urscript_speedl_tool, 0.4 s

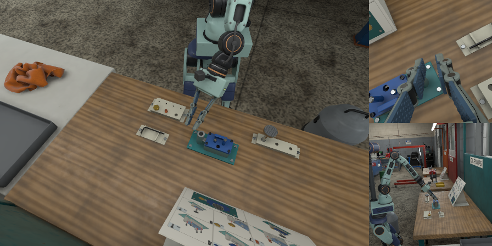R 34 553 341, -38 77 -52, -82 -2 57, 21. Base. Camera 681, 1 85 52, 100 -1 0

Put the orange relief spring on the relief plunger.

speedl(in_tool([-0.011, 0.140, 0.017, 0.26, -0.18, -0.39]), a=5)
rq_move(206)
set_base([0.000, 0.000, 0.000])
